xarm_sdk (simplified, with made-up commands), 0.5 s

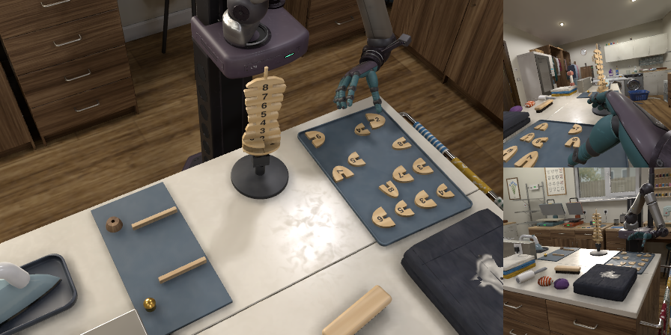R 450 132 998, 77 -38 -52, -12 -88 46, 96, tips 15 -12 123, 21 106 124, 4 106 125, -13 107 122, -28 104 102. Base. Camera 1210 -653 1950, -57 33 -75, 49 87 1
arm.set_servo_cartesian([450.2, 131.8, 998.4, 138.4, -45.8, 24.9])
arm.set_gripper_position(850)
arm.move_thumb(15.3, -11.9, 123.1)
arm.move_index(21.3, 105.6, 123.8)
arm.move_middle(3.9, 106.2, 125.4)
arm.move_ring(-13.1, 106.9, 122.0)
arm.move_little(-27.9, 104.3, 102.3)
base.move(0.0, 0.0, 0.0)

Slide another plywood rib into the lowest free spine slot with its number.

arm.set_servo_cartesian([453.2, 155.4, 978.8, 141.7, -7.9, 31.2])
arm.move_thumb(15.5, -12.0, 123.5)
arm.move_index(21.3, 106.1, 123.6)
arm.move_middle(4.0, 105.5, 125.6)
arm.move_ring(-13.0, 106.8, 122.0)
arm.move_little(-28.0, 104.9, 102.2)
base.move(0.0, -0.3, 0.0)
